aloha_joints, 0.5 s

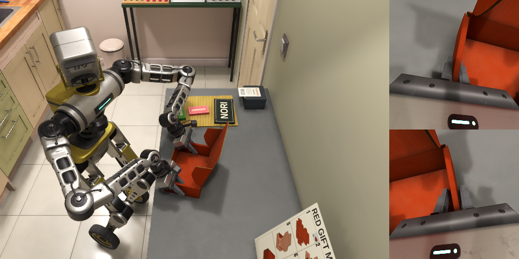R joints 75 37 -88 112 43 -74 69, 505 -96 30, 57 10 -81, 18 -98 1, 26. L joints 78 36 -94 119 41 -88 97, 464 121 25, 57 11 -81, 18 -98 0, 9. Torso joints 374. Base. Camera 824 -672 1053, -29 64 -71, 91 42 0
[1.363, 0.634, -1.645, 2.079, 0.712, -1.541, 1.686, 0.09, 1.308, 0.652, -1.532, 1.947, 0.755, -1.289, 1.207, 0.24, 0.374, 0.000, 0.000, 0.000]

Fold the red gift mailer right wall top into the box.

[1.348, 0.630, -1.664, 2.071, 0.680, -1.528, 1.696, 0.07, 1.333, 0.622, -1.571, 1.939, 0.707, -1.379, 1.178, 0.24, 0.374, 0.000, 0.000, 0.000]
